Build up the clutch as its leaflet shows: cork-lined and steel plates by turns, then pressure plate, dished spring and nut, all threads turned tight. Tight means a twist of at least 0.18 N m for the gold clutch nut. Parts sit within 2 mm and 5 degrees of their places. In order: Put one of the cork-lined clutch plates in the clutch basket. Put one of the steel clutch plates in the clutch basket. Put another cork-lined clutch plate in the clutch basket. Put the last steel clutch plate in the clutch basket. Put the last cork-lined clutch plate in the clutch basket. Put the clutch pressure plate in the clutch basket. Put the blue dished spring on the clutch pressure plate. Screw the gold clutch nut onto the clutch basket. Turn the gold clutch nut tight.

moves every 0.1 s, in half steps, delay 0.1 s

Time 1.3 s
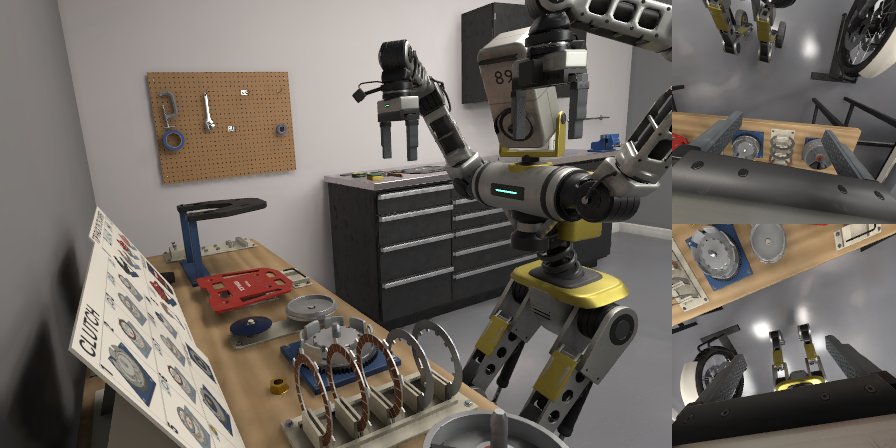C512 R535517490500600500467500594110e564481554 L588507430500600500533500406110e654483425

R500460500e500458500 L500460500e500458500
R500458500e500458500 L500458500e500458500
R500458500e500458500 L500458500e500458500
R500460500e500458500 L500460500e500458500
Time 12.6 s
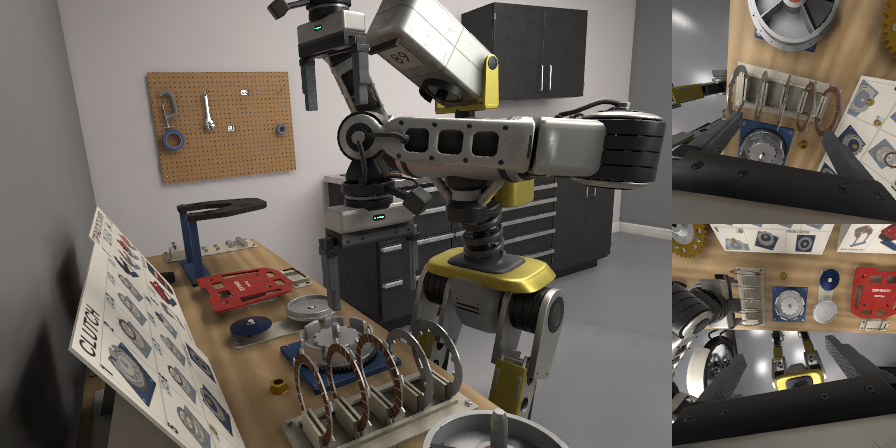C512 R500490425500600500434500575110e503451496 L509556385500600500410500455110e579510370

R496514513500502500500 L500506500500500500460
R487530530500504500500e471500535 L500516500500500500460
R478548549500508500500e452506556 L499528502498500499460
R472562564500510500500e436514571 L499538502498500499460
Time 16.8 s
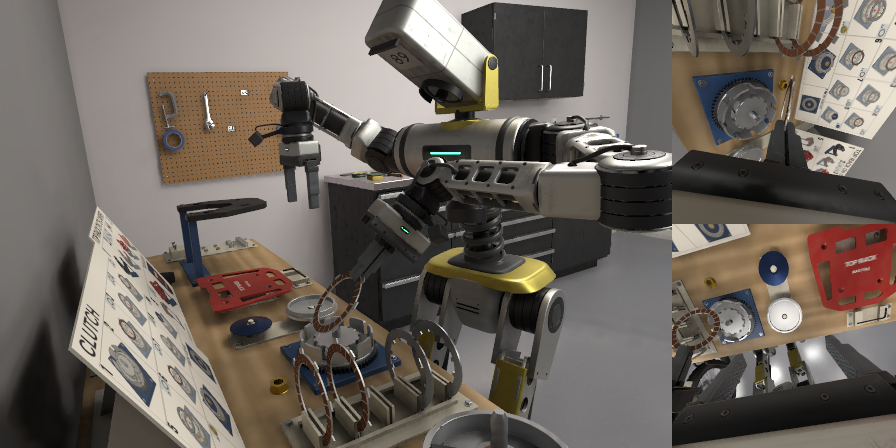C512 R480537472500600499455501589110e471475543 L504562420429570489433428481002e586522369

L504532527489510535500
L503534526489508535500
L501534525491508536500
L501534525492510534500e525560517
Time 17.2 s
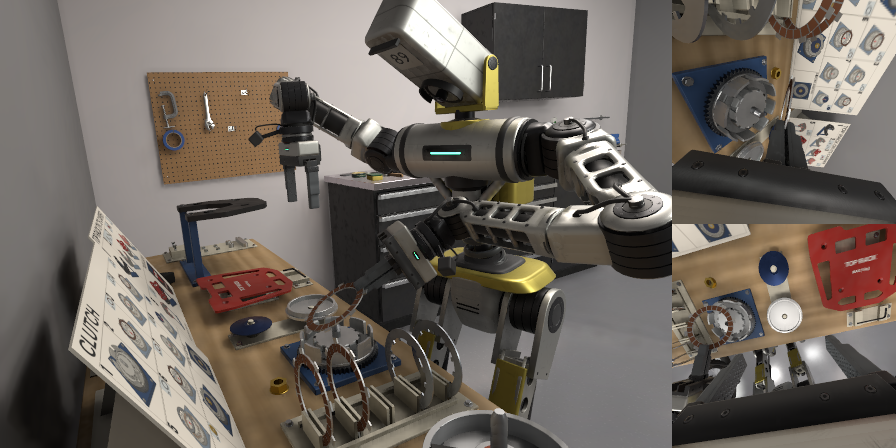C512 R480537472500600499455501589110e471475543 L505570426413549490452413491002e590536370

L504534520493508528500e521546515
L502532514495506520500
L501524507496504512500
L501516503
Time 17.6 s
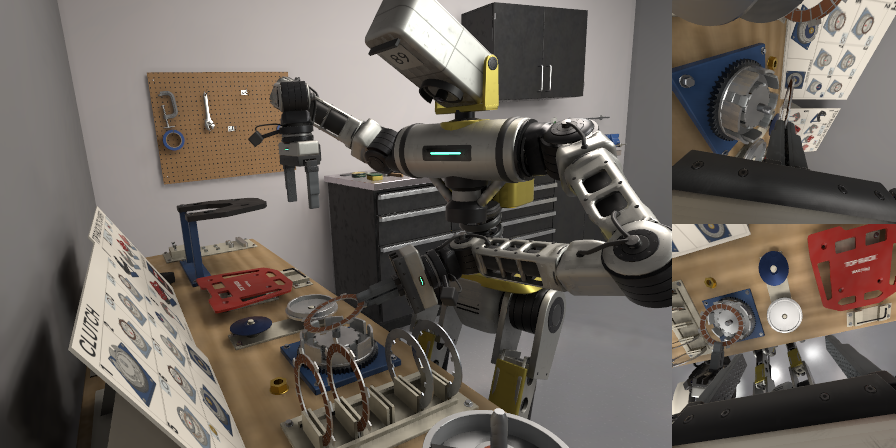C512 R480537472500600499455501589110e471475543 L505577430405532493468405497002e595546374

L500510500
hold
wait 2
L500502500
L500508500
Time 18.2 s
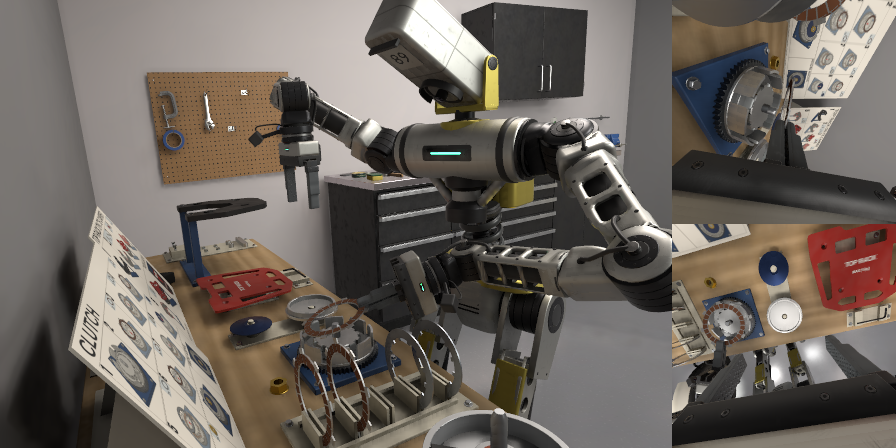C512 R480537472500600499455501589110e471475543 L505579430405531493469405498002e596548374

L499514502
L499518502
L500520500
L502520501
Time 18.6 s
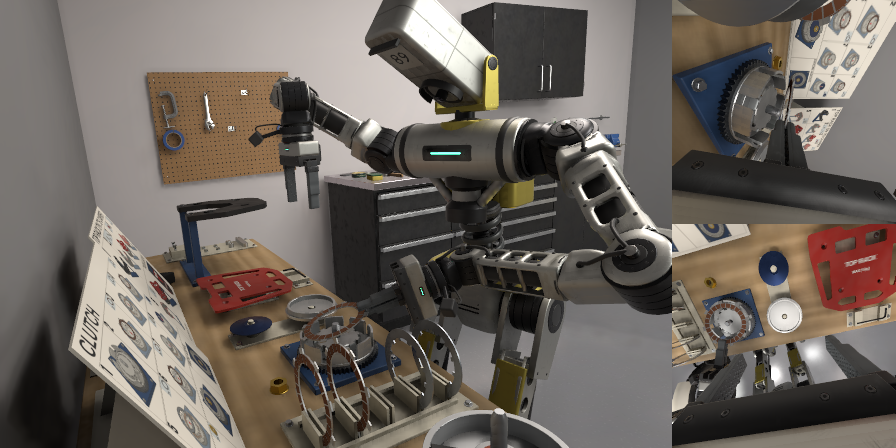C512 R480537472500600499455500589110e471475543 L505581431405531493469405498002e596550375

L502518501
L500518500
L500514500
L500508500
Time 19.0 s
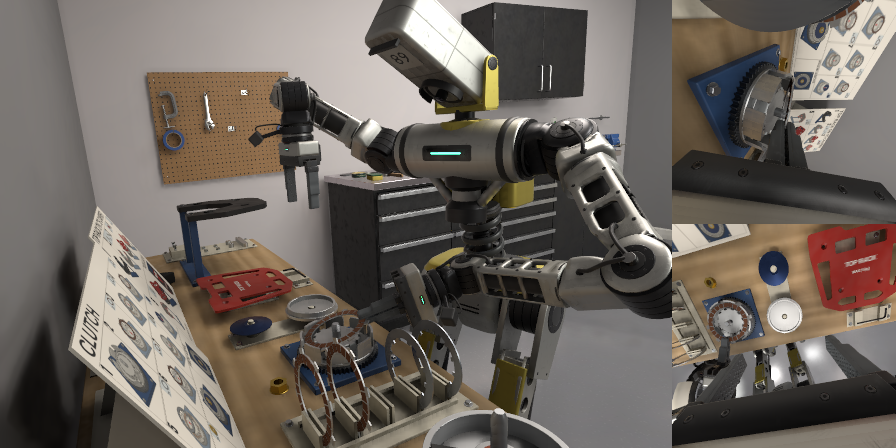C512 R480537472500600499455501589110e471475543 L505585431405531493469405498002e596552376

L500506500
hold
hold
L500500500501500498516
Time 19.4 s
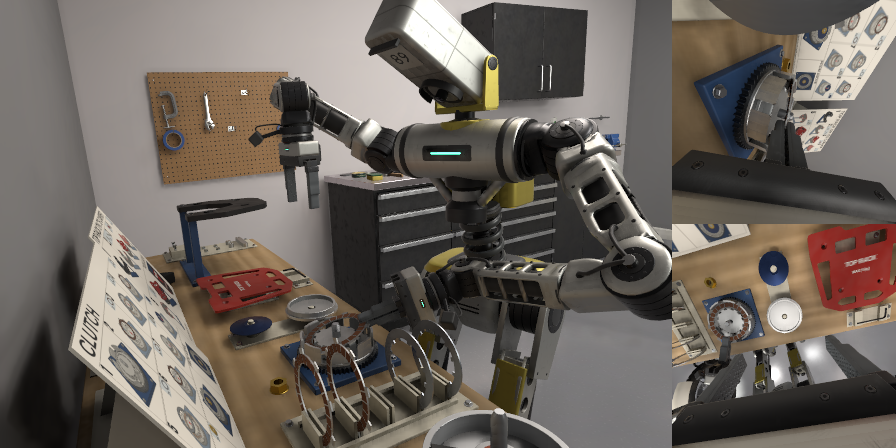C512 R480537472500600499455501589110e471475543 L505586431405531493470405498002e597552377

hold
hold
hold
hold
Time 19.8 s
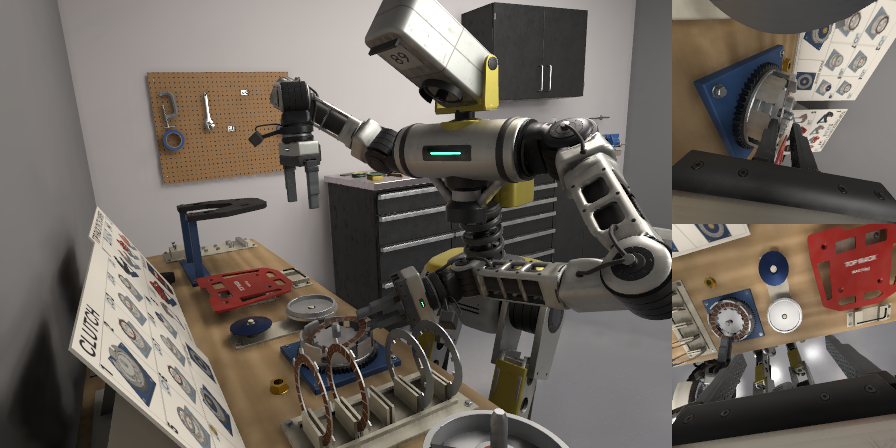C512 R480537472500600499455501589110e471475543 L505586431405531493469405497018e597552376

hold
L504500500
L512500499
L522500500
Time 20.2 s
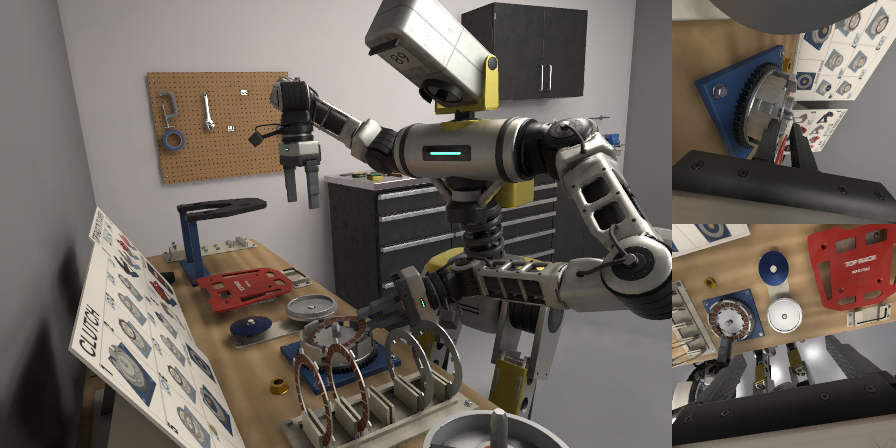C512 R480537472500600499455501589110e471475543 L505586431405531493469405497018e597552376

L529500501501498498500
L530496499502496492500
L521486495504496484500e497476487
L505470489507494477500
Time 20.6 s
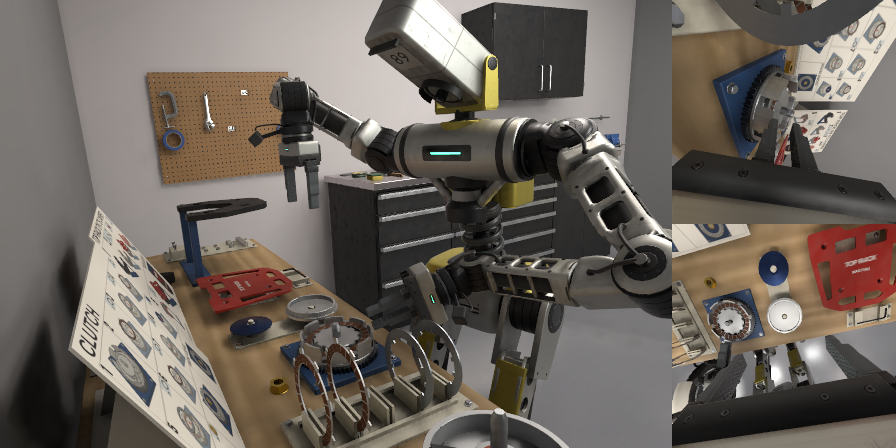C512 R480537472500600499455501589110e471475543 L511585431407535492466406496018e600552376

L492458485508492470500
L487454485508490466500
L485454481509490464500
L494458477509492464500
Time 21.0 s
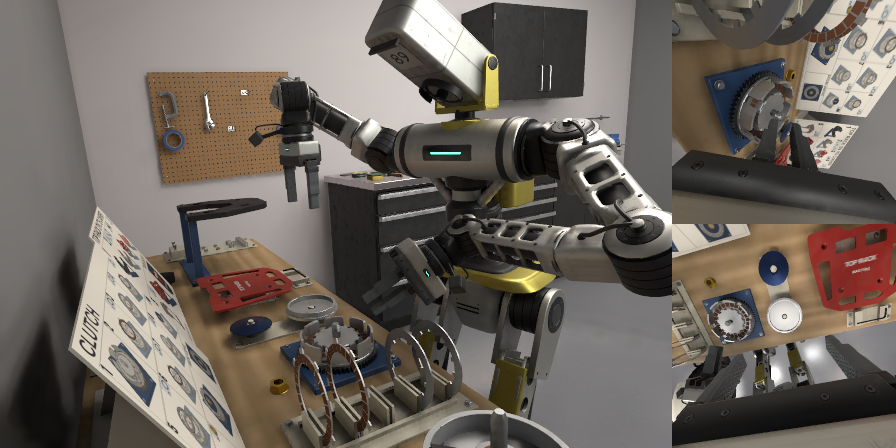C512 R480537472500600499455500589110e471475543 L510577428415552489449414489018e593542372

L508462470509492464500
L526466466509490464500
L538470463509490464500
L546472462511490465500
